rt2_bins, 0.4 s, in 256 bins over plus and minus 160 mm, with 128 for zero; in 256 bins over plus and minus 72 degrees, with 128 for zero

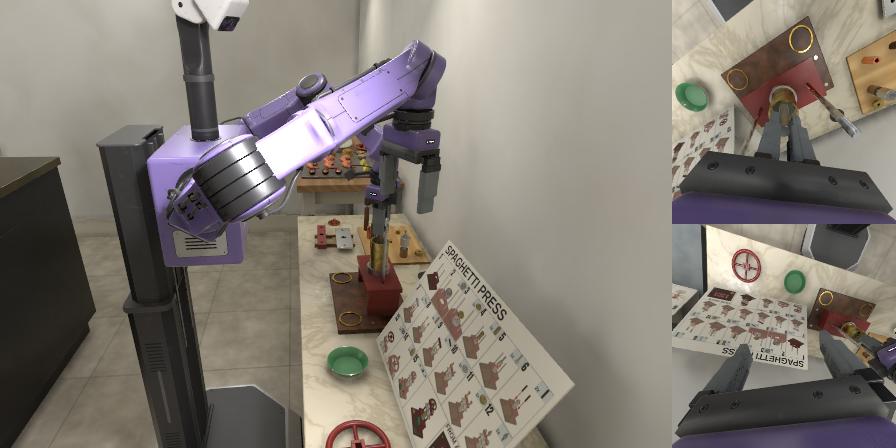R 439 -312 412, 0 0 -100, -41 91 0, 94. L 465 -42 223, 1 1 -100, 66 75 1, 15. Base. Camera 229 -991 673, 12 90 -41, 99 -12 1

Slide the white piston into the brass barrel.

0 128 128 128 128 128 128 0 128 128 120 128 128 128 255 128 128 128
